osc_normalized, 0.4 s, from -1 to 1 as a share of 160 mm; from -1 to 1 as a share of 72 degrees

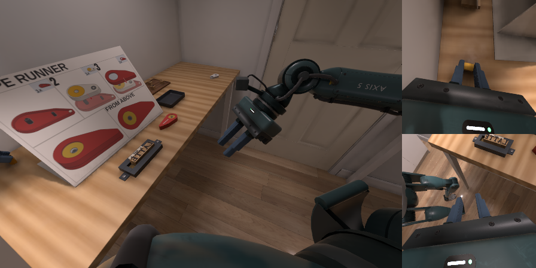R 334 -174 119, 4 64 -77, 100 -7 0, 30. L 591 450 33, 38 -52 -76, -80 -60 1, 23. Base. Head -19 42. Camera 109 -28 393, 70 -25 -67, -33 -94 0

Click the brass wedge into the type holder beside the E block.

[0.000, 0.000, 0.000, 0.000, 0.000, 0.000, 0.45, -0.066, -0.033, 0.270, 0.000, 0.000, 0.000, 0.77, 0.000, 0.000, 0.000, 0.000, 0.000]
